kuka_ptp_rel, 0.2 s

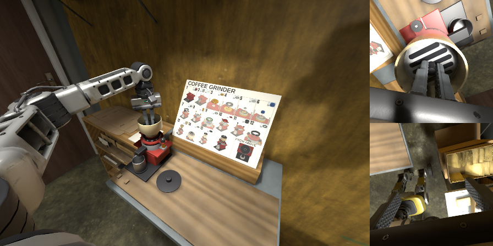R joints 169 48 -126 94 -40 115 -139, 302 -278 541, 0 0 -100, 0 -100 0, 110. L joints 81 64 -72 80 84 -100 -118, 475 433 230, 0 0 -100, -75 67 0, 13. Torso joints 475. Base. Camera 117 45 549, 72 43 -54, 51 -86 0

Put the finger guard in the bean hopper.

R: PTP_REL {A1 -0.06, A2 -0.09, A3 0.01, A4 -0.05, A5 0.01, A6 -0.03, A7 0.00}
L: PTP_REL {A1 -0.28, A2 -0.02, A3 -0.06, A4 -0.11, A5 -0.06, A6 0.32, A7 -0.09}
L: GRIP(0.0)
